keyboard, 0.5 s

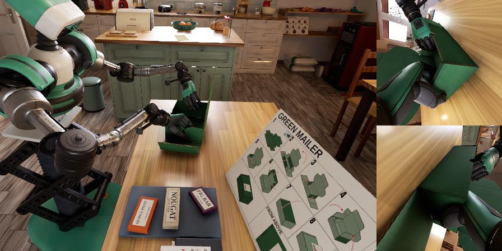R 13 577 843, 73 66 -21, 18 10 98, 0, tips 16 40 124, 20 52 126, 4 51 124, -12 49 121, -27 47 108. L 48 554 1062, 52 84 -16, 17 8 98, 33, tips 15 -26 124, 21 -77 126, 4 -72 125, -13 -64 122, -28 -68 109. Base. Camera 1400, 1 52 85, 100 -3 0

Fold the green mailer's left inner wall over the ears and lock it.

L> d3 f5 w2 i2 q1 l3 x33 thumb 3 -32 -13 index -1 20 -5 middle 0 10 -3 ring 0 -6 0 little 0 -4 0
